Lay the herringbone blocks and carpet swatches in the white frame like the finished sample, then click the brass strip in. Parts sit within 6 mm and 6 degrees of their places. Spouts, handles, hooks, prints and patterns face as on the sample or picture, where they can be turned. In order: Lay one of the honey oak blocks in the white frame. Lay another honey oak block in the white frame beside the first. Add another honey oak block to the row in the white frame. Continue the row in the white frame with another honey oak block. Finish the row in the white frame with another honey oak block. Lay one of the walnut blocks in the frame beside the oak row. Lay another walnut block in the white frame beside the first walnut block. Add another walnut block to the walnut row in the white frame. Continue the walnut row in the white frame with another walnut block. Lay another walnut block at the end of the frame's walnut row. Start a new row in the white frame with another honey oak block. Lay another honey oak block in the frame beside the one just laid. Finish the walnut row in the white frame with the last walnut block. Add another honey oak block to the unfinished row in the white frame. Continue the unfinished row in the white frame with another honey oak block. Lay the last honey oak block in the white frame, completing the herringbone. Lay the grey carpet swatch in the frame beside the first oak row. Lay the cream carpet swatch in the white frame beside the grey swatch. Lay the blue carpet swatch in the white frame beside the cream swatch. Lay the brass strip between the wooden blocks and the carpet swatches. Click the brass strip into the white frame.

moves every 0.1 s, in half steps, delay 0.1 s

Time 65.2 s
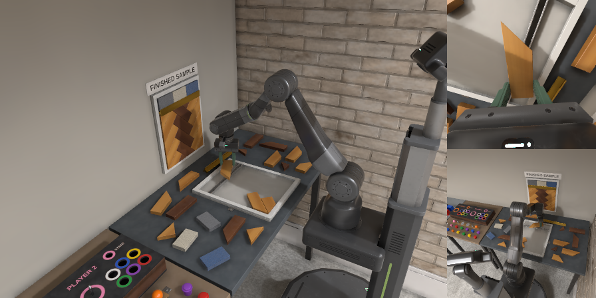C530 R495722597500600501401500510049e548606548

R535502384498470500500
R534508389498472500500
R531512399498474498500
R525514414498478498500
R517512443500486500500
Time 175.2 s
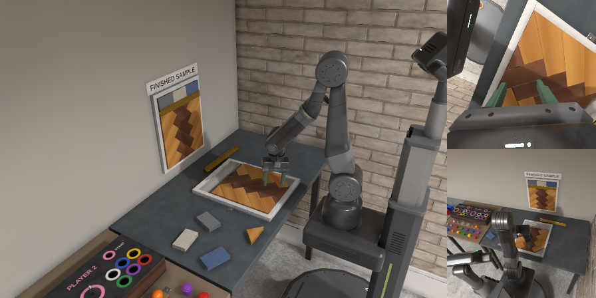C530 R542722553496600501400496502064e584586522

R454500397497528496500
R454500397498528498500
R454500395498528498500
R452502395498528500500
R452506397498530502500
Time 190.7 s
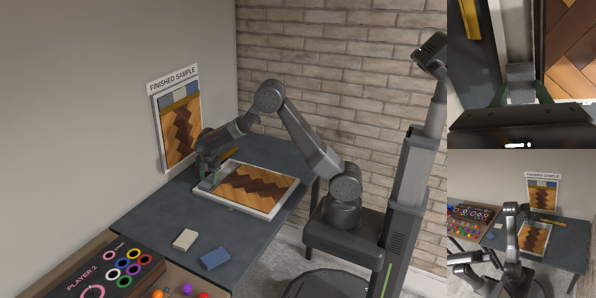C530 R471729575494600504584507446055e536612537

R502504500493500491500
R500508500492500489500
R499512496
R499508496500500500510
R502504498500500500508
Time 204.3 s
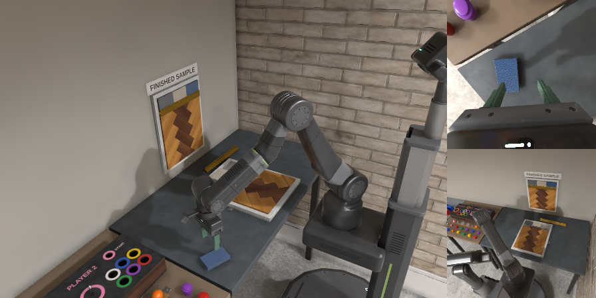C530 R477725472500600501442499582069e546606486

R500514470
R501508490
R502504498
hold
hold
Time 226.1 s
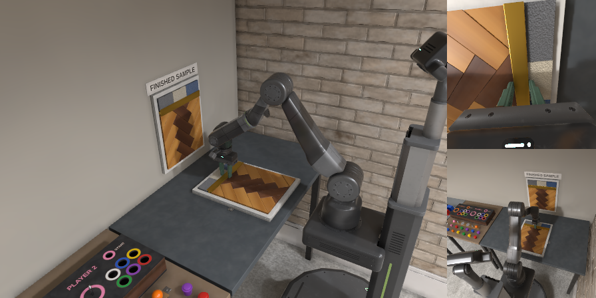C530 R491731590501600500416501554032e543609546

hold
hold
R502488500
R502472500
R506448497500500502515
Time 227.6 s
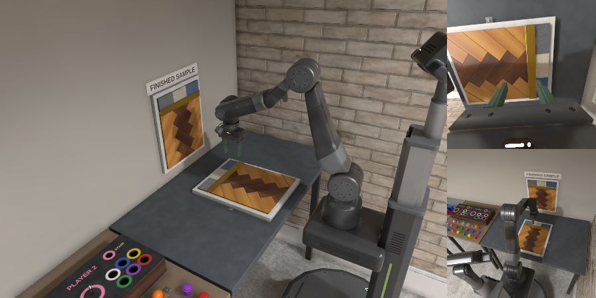C530 R500698584500600500416500554060e564594535

hold
hold
hold
hold
hold
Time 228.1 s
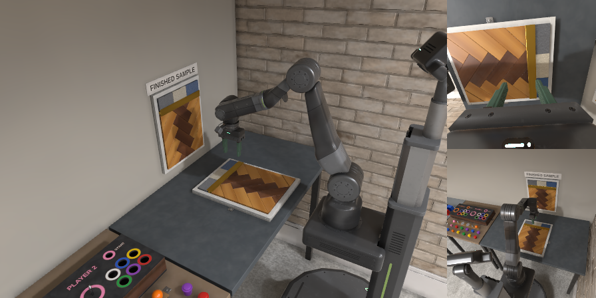C530 R500698584500600500416500554060e564594535

hold
hold
hold
hold
hold
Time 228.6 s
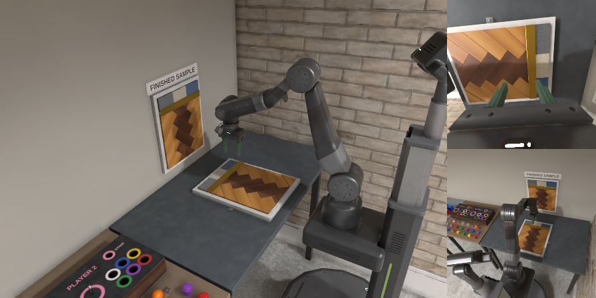C530 R500698584500600500416500554060e564594535

done
